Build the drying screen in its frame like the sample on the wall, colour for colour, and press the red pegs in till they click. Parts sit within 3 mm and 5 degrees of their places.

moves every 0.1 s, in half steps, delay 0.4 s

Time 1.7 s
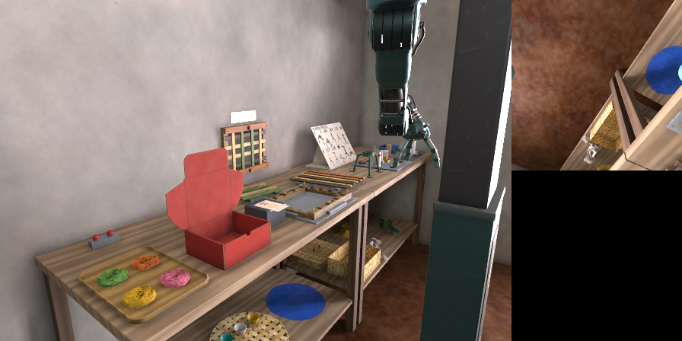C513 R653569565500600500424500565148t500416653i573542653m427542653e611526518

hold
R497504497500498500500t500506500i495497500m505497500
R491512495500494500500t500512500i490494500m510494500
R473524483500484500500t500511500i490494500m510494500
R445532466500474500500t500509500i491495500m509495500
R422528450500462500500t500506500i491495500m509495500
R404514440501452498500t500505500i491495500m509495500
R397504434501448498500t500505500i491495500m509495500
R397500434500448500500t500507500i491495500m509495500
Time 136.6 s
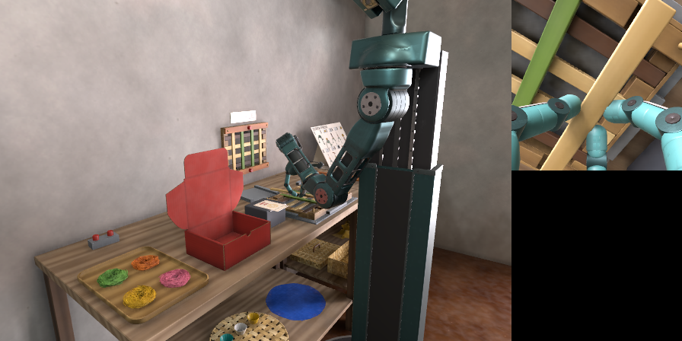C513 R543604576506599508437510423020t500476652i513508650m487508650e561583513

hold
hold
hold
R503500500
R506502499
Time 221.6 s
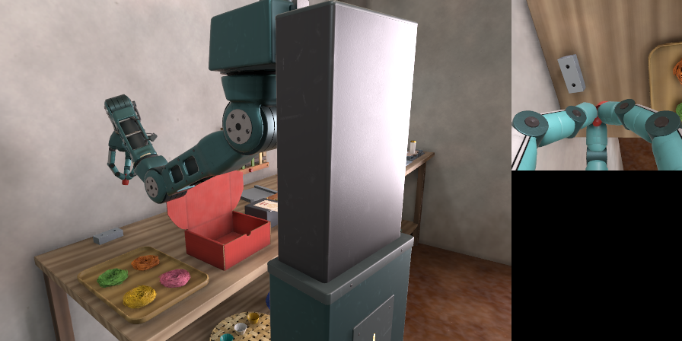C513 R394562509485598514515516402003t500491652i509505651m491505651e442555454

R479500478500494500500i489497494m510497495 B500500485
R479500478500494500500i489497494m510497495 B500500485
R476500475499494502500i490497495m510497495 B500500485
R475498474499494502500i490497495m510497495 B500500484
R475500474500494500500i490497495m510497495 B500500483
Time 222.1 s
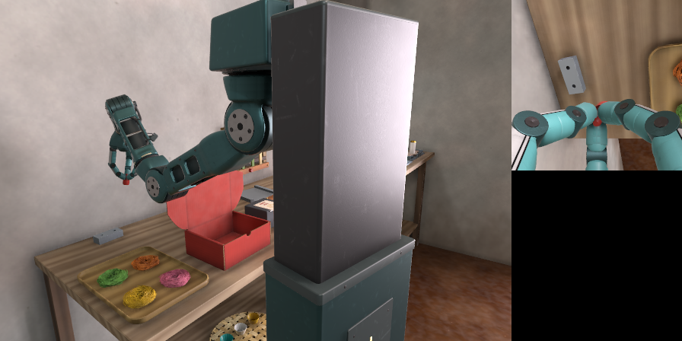C513 R394562509485598514515516402003t500491652i509505652m491505651e442555455

R475500474500494500500i490497495m510497495 B500500482
R473500473500494500500i490497495m511497495 B500500482
R472500472500494500500i490497495m511497495 B500500482
R470500470500492500500i490497495m511497495 B500500482
R470500468500492500500i490497495m511497495 B500500481
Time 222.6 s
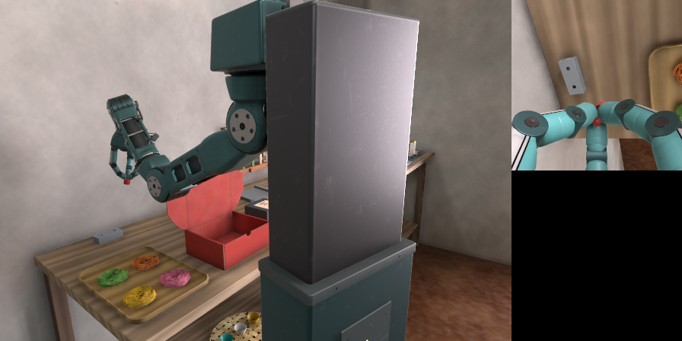C513 R395562510484598514514516402003t500491652i509505651m491505651e443555455

R470498468500492500500i490497495m511497495 B500500480
R471500469500492500500i490497495m511497495 B500500479
R468500469500492500500i490497495m511497495 B500500479
R465500467500492500500i490497495m510497495 B500500479
R465498467500492500500i490497494m510497494 B500500479
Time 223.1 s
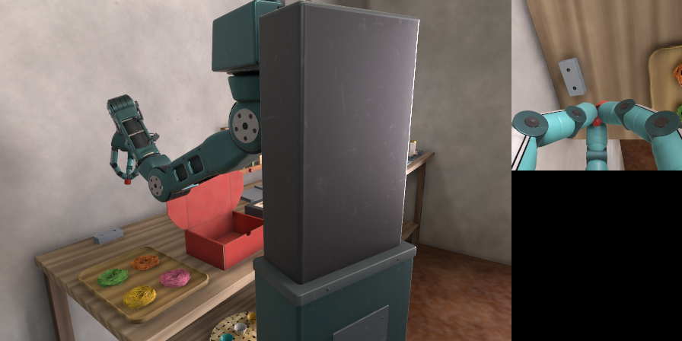C513 R395562510485598514514516402003t500491652i509505652m491505651e444554456

R465500464500492500500i489497494m511497494 B500500478
R465500464499492502500i489497494m510497494 B500500478
R465500464499492502500i490497495m510498495 B500500478
R465498464500490500500i490497495m510498495 B500500477
R465500464500490500500i489497495m510497495 B500500477
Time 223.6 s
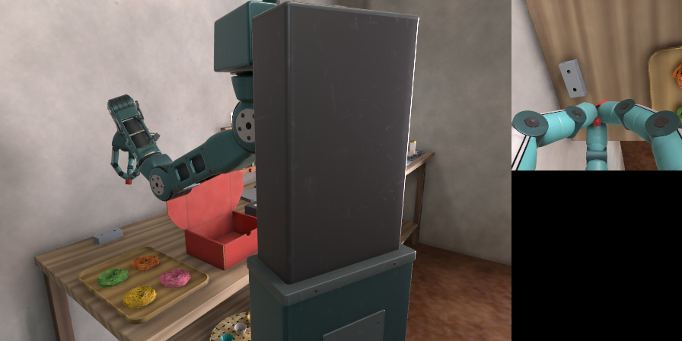C513 R396562510485598514514516402003t500491652i509505652m491505652e445554456

R463500463500490500500i489497495m511497495 B500500477
R462500461500492500500i489497495m511497495 B500500476
R462500461500492500500i489497494m511497495 B500500476
R462500461500490500500t500503498i489497494m511497494 B500500476
R460500460500490500500i489497494m511497494 B500500476
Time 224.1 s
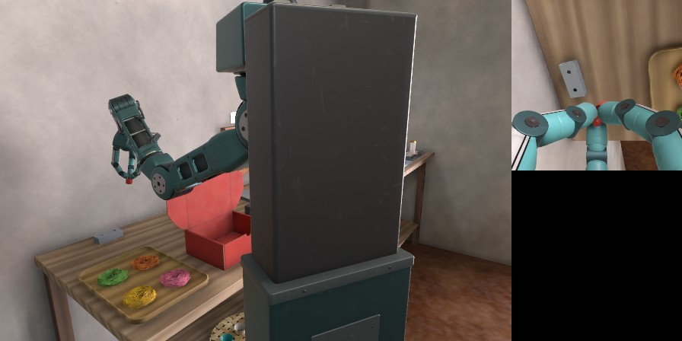C513 R396562511485598514513516402003t500491652i509505651m491505651e446553456

R460500460500490500500i490498495m510498495 B500500475
R460500460500490500500i490498495m510498495 B500500475
R460500460499490502500i490497495m510498495 B500500475
R459500459499490502500i489497495m510498495 B500500475
R459498459500490500500i489497495m510498495 B500500474
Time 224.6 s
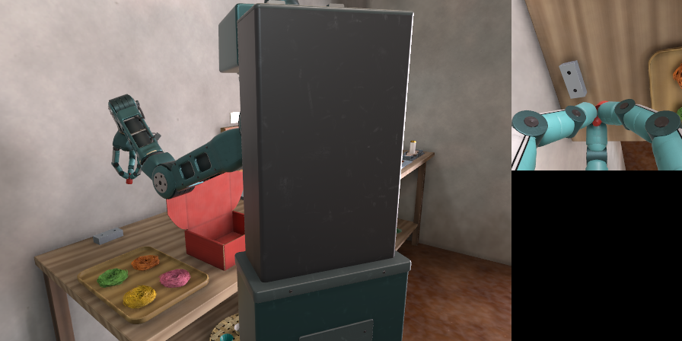C513 R396562511485598514513516402003t500491652i509505651m491505651e447553456

R459498459500490500500i489497495m510498495 B500500474
R459500456500490500500i489497495m510497495 B500500474
R459500456500488500500i489497495m510497495 B500500474
R457500457502488501500i489497495m510497495 B500500474
R457500457502490501500i489497495m510498495 B500500474
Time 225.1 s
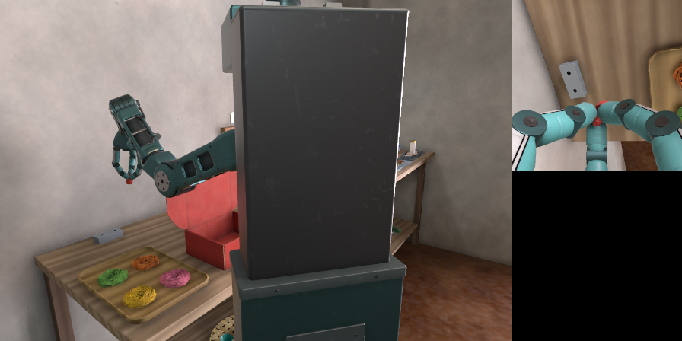C513 R397562511485598514513516402003t500491652i509505652m491505651e448551457

R459500456500490500500i489497495m510498495 B500500475
R457498457499490502500i489497495m510498495 B500500474
R457500457499490502500i489497495m511497495 B500500474
R457500457500490500500i489497494m511497495 B500500474
R457500457500490500500i489497494m510497495 B500500475
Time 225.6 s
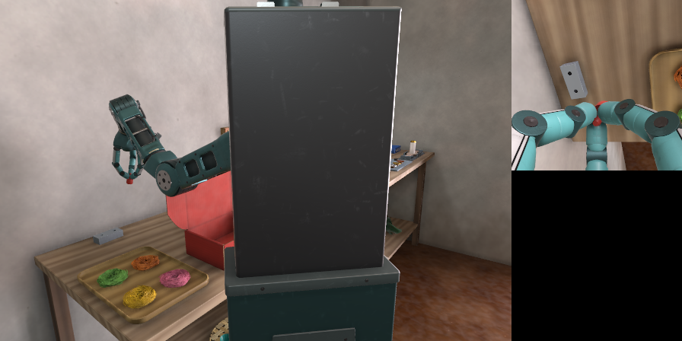C513 R397562511485598515513517402003t500491652i509505652m491505651e449551456

R459500456500490500500i489497494m511497495 B500500474
R459500456500488500500i490497495m510498495 B500500474
R459498459500488500500i490497495m510498495 B500500474
R459498459500490500500i490497495m511497495 B500500475
R459500456500490500500i490497495m511497495 B500500475
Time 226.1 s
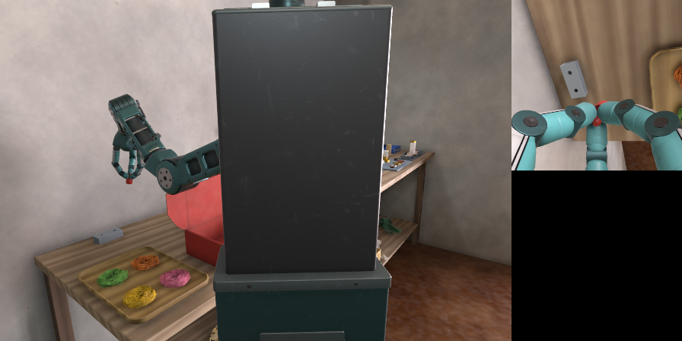C513 R396562511484598514513516402003t500491652i509505652m491505651e450549456

R459500456500490500500i490497495m511497495 B500500475
R459500459499490502500i490497495m510497495 B500500475
R459500459499490502500i489497495m510498495 B500500475
R460500460500490500500i489497495m510497495 B500500475
R460500460500490500500i489497494m511497494 B500500475
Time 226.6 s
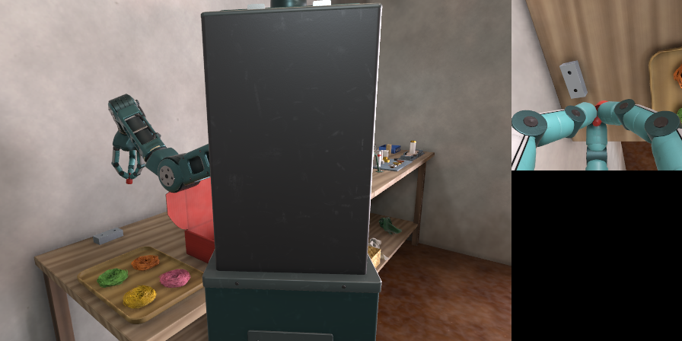C513 R396562511485598514513516402003t500491652i509505652m491505652e451548456

R459500459500490500500i489497494m511497494 B500500476
R460500457500490500500i489497494m511497494 B500500476
R460498457500490500500i489497495m510498495 B500500476
R460498460500490500500i489497495m510498495 B500500476
R462500461500490500500i489497495m510498495 B500500477
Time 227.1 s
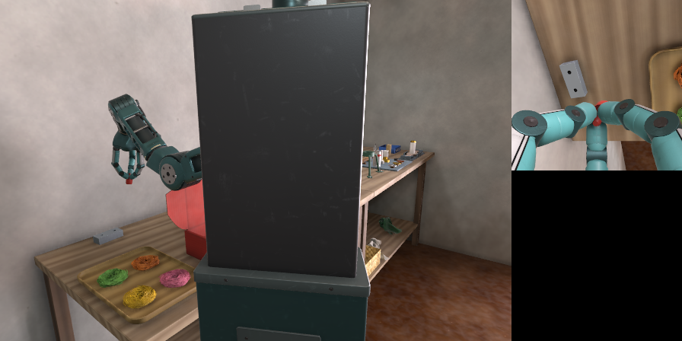C513 R396562511484598514513516402003t500491652i509505652m491505652e452547455

R460500460499490502500i489497494m511497495 B500500478
R462500461499490502500i489497494m511497495 B500500478
R463500463500492500500t500503499i489497494m510497495 B500500478
R465500464500492500500i489497495m510497495 B500500478
R465498464500490500500i489497495m510497495 B500500478
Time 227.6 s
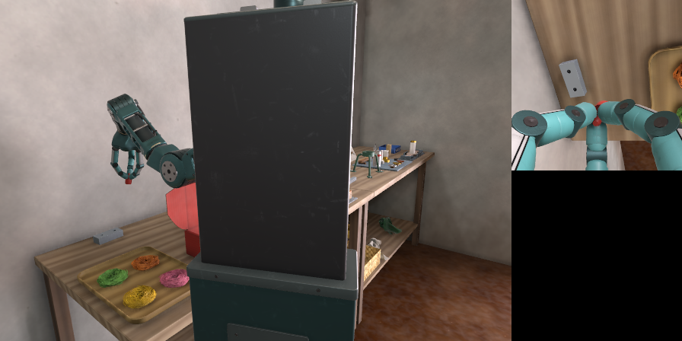C513 R396562510485598514514516402003t500491652i509505652m491505651e453545455

R463500463500490500500i489497494m511497494 B500500479
R465500464500492500500i489497494m511497494 B500500479
R465500464500492500500i489497494m511497494 B500500480
R467500465500492500500t500504498i489497494m510498495 B500500480
R467500465500492500500i489497494m510498495 B500500481
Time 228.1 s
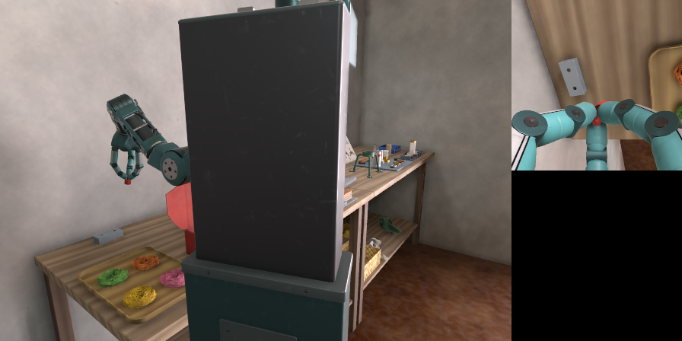C513 R395562510485598514514516402003t500490652i509505652m491505652e453543454

R468498466499492502500i489497494m510498495 B500500481
R470498468499492502500i489497495m510497495 B500500482
R471500469502492501500i489497495m510497495 B500500482
R470500468502492501500i489497495m510497495 B500500483
R471500469500492500500i489497494m511497494 B500500483
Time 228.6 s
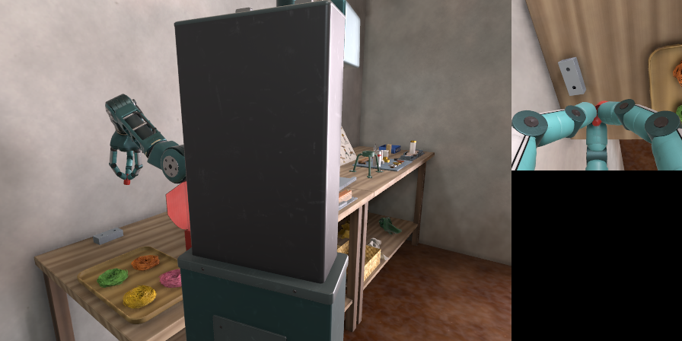C513 R395562509485598514514516402003t500491652i509505651m491505651e454541453

R472498472500492500500i489497494m511497494 B500500484
R473500473500494500500i489497494m511497494 B500500484
R474500471500494500500i489497494m510498495 B500500485
R476500473500494500500i489497494m510498495 B500500485
R475500474500494500500i489497494m510498495 B500500486
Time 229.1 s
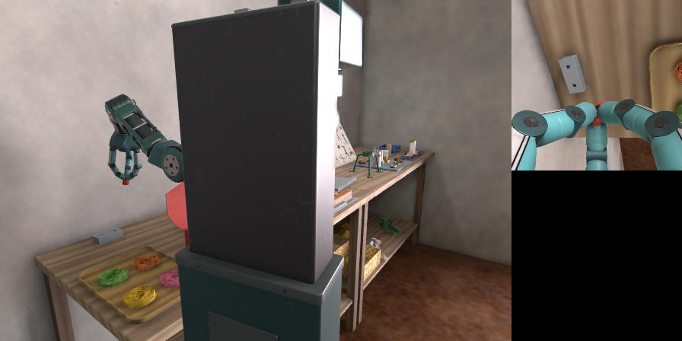C513 R394562509484598514515516402003t500491652i509505652m491505651e455541453

R476500475500494500500i489497495m510497495 B500500486
R478498477500494500500i489497495m510497495 B500500487
R478498477500494500500i489497495m510497495 B500500488
R478500477499494502500i489497494m511497494 B500500489
R481502479499496502500i489497494m511497494 B500500489
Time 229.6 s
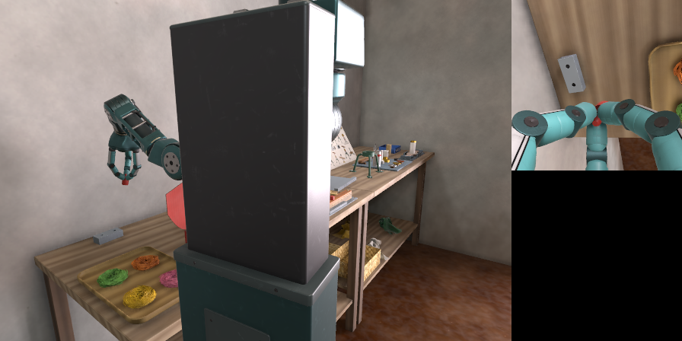C513 R394562508484598514515516403003t500491652i509505651m491505651e455539452

R482500480500496500500i489497494m511497494 B500500489
R484498482500496500500i489497494m510498495 B500500490
R484500482500496500500i489497494m510498495 B500500491
R484500482500496500500i489497494m510498495 B500500491
R484500485500496500500i489497494m510497495 B500500492
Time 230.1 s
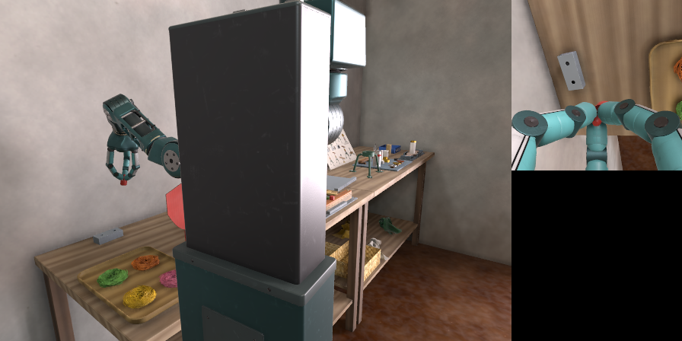C513 R393562508484598514516516403003t500491652i509505652m491505651e455538451

R486500486500496500500i489497495m510497495 B500500493
R486500486500496500500i489497495m510497495 B500500494
R487498487500496500500i489497495m510497495 B500500494
R490498490i489497494m511497494 B500500494
R493500489500498500500i489497494m511497495 B500500495
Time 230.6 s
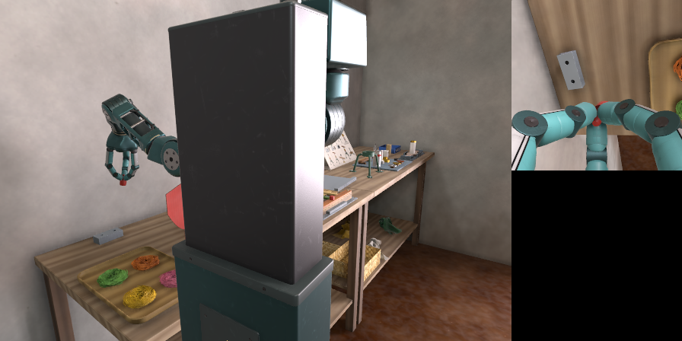C513 R393562507484598514516516403003t500491652i509505651m491505651e455537451

R493500489500498500500i489497494m510497495 B500500496
R492500491500498500500i489497494m510498495 B500500497
R492500494500498500500i489497495m510497495
R494500495i489497495m510497495 B500500499
R497498495i489497495m510497495 B500500499
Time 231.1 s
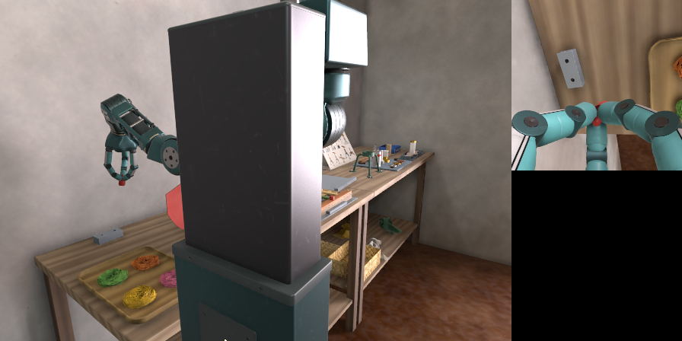C513 R392562506484598514517516403003t500491652i509505651m491505651e455536450

R498498496i489497494m511497494
Ri489497494m511497494
R497500497500498500500i489497494m511497494
Ri489497494m510498495
Ri489497494m510498495
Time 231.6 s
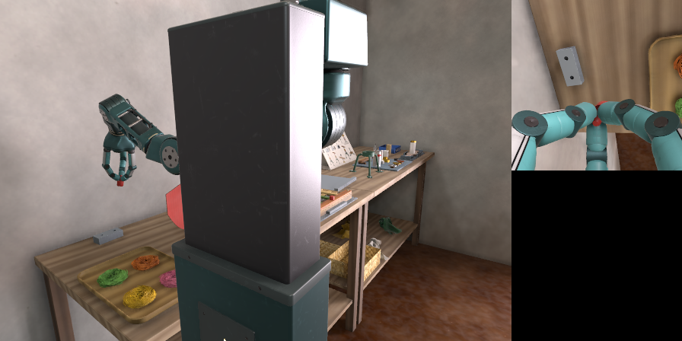C513 R391562505484598513517516403003t500491652i509505652m491505651e455535450

Ri489497494m510498495
Ri489497494m510497495
Ri489497494m510497495
Ri489497494m510497495
Ri489497494m510497495
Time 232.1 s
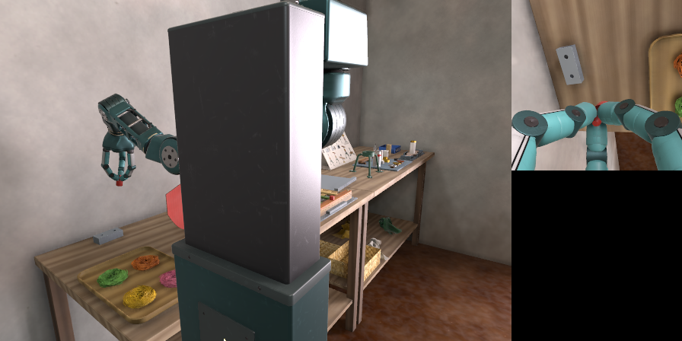C513 R391562505484598513518516403003t500491652i509505651m491505651e455535449

Ri489498495m510497495
Ri489498495m510497495 B504500500
Ri489498495m510497495 B512500500
Ri489497494m510497495 B521500499
Ri489497494m510497495 B529500499
Ri489497494m510497495 B536500499
Ri489498495m510497495 B543500498
Ri489498495m510497495 B550500498
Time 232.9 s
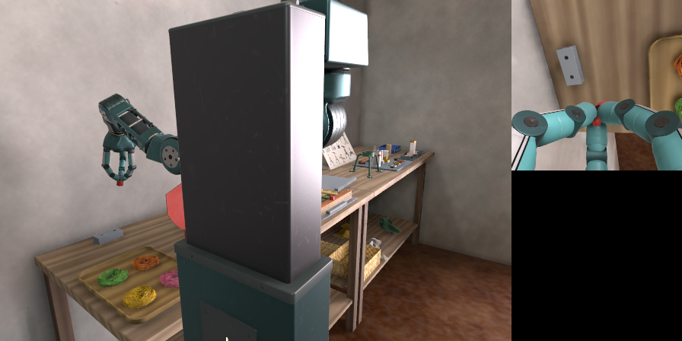C513 R392562507484598514518516403003t500491652i509505651m491505651e458535453

Ri489498495m510497495 B556500498
Ri489497494m510497495 B561500498
Ri489497494m510497495 B565500498
Ri489497494m510497495 B568500498
Ri489498495m510497495 B570500498
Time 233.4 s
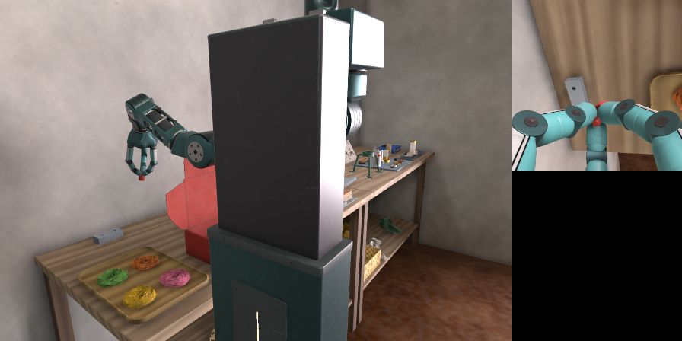C513 R407562525484598514518516403003t500491652i509505651m491505651e473535472

Ri489498495m510497495 B571500498
Ri489498495m510497495 B571500498
Ri489497494m510497495 B571500497
Ri489497494m510497495 B569500497
Ri489497494m510497495 B565500498
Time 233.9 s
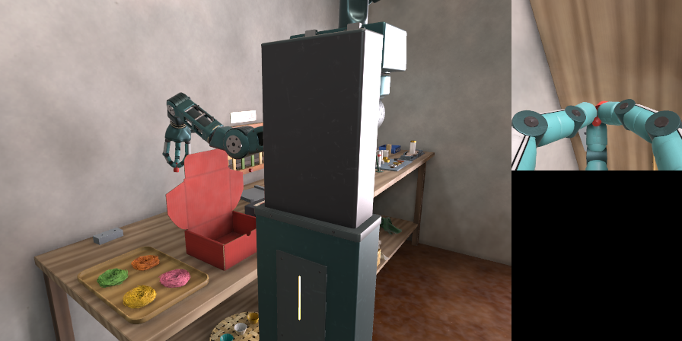C513 R428562551484598514517516403003t500491652i509505651m491505651e492535495

Ri489498495m510497495 B561500498
Ri489498495m510497495 B557500498
Ri489498495m510497495 B552500498
Ri489497494m510497495 B545500499
Ri489497494m510497495 B537500499
